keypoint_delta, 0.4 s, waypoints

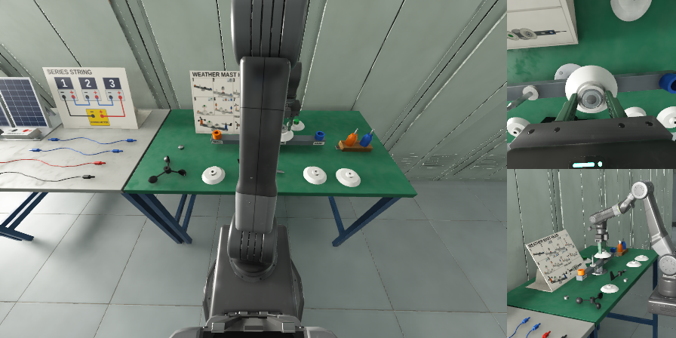R 129 461 629, 0 100 0, 100 0 -1, 51. Base. Head 0 50. Camera 587, 0 77 64, 100 0 0

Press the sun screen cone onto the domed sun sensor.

R501500500479499499517500499 B500500500
